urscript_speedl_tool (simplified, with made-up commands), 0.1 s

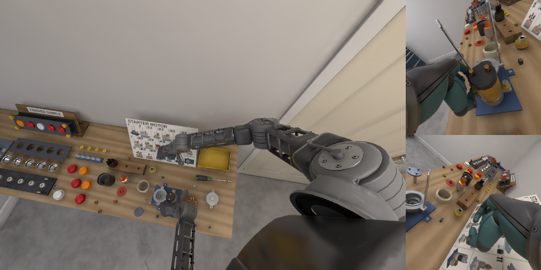R -198 854 258, 0 100 -1, -100 0 3, 5, tips 18 32 106, 18 62 108, 6 43 74, -10 40 66. L -180 960 24, -2 99 16, 99 0 10, 0, tips 13 -38 106, 23 -57 109, 6 -44 70, -10 -41 62. Base. Camera 1027, 0 90 43, 100 0 0

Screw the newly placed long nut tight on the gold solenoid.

right: speedl(in_tool([0.000, 0.000, 0.000, 0.00, 0.00, 0.00]), a=5)
right: rq_move(241)
right: set_thumb([0.000, 0.000, 0.000])
right: set_index([0.000, 0.000, 0.000])
right: set_middle([0.000, 0.000, 0.000])
right: set_ring([0.000, 0.000, 0.000])
left: speedl(in_tool([0.000, 0.000, 0.000, 0.00, 0.00, 0.00]), a=5)
left: rq_move(255)
left: set_thumb([-0.028, 0.043, 0.020])
left: set_index([0.016, -0.032, 0.020])
left: set_middle([0.000, 0.000, 0.000])
left: set_ring([0.000, 0.000, 0.000])
set_base([0.000, 0.000, 0.00])
